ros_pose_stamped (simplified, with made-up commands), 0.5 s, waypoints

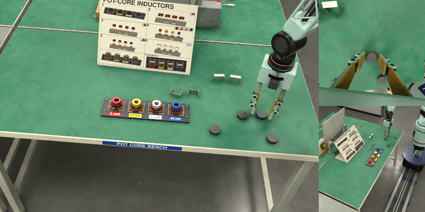R 557 217 36, -1 0 -100, -62 -78 0, 56. Base. Camera -243 921 1065, 65 -22 -73, -27 -96 5
pose: {position: {x: 0.5571, y: 0.2166, z: 0.0356}, orientation: {x: 0.944, y: -0.329, z: -0.002, w: 0.002}}
gripper: {position: 0.0558}
base: {forward: 0.0000, left: 0.0000, turn_left: 0.000}

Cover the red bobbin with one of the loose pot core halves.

pose: {position: {x: 0.5569, y: 0.2166, z: 0.0291}, orientation: {x: 0.943, y: -0.332, z: -0.001, w: 0.001}}
gripper: {position: 0.0267}
